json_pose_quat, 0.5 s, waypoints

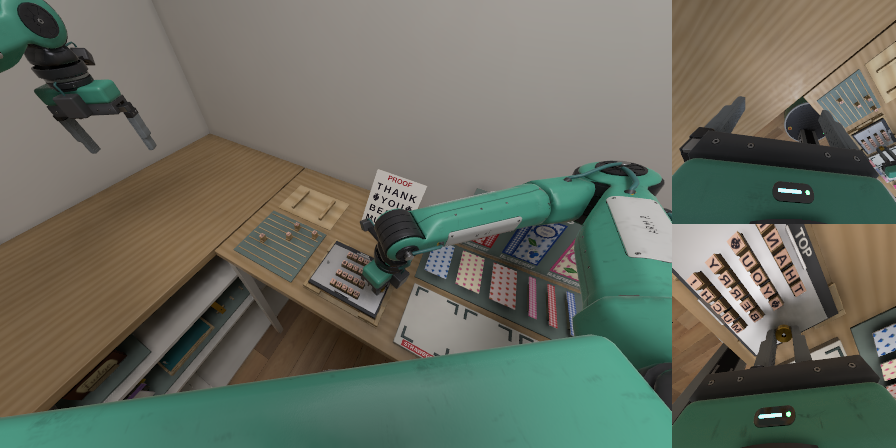R 362 -149 41, 0 0 -100, 53 -85 0, 23. L 644 412 299, 0 0 -100, 0 -100 0, 110. Camera 132 -9 564, 65 -8 -76, -12 -99 0
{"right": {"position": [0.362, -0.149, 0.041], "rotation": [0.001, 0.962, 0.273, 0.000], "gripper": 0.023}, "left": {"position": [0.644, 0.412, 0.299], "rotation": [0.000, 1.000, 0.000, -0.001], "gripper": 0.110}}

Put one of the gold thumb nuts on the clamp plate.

{"right": {"position": [0.363, -0.147, 0.040], "rotation": [-0.002, 0.967, -0.253, 0.005], "gripper": 0.013}, "left": {"position": [0.644, 0.412, 0.298]}}
